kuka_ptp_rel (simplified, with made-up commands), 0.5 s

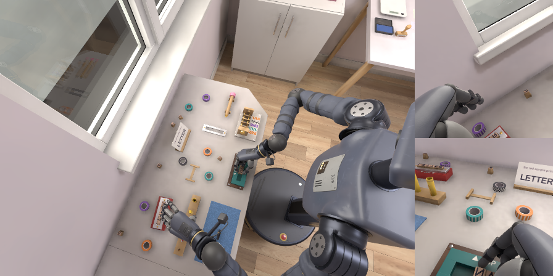R joints 41 32 -75 132 19 -71 93, 369 50 820, -11 53 -84, 99 15 -4, 8, tips 15 31 124, 15 62 126, 7 45 63, -10 43 56, -22 42 51. L joints 5 45 11 126 47 -67 22, 519 321 933, 36 -22 -91, -93 1 -37, 96, tips 15 12 123, 21 -106 124, 4 -106 125, -13 -107 122, -28 -104 102. Torso joints 624. Base. Camera 407 282 1720, 18 -32 -93, -90 -44 -2

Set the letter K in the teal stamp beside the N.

R: PTP_REL {A1 7.12, A2 -5.20, A3 1.58, A4 0.70, A5 2.25, A6 -14.45, A7 2.59}
R: GRIP(20.6)
R: SET_thumb({thumb_x -0.1, thumb_y -7.1, thumb_z 0.0})
R: SET_index({index_x 0.4, index_y 6.9, index_z -0.1})
R: SET_middle({middle_x 0.1, middle_y -0.7, middle_z 9.8})
R: SET_ring({ring_x 0.8, ring_y -3.9, ring_z 7.4})
R: SET_little({little_x -0.3, little_y -1.1, little_z 6.9})
L: PTP_REL {A1 0.16, A2 0.12, A3 0.05, A4 0.02, A5 0.15, A6 -0.16, A7 0.08}
SET_torso({t1 -1.4})
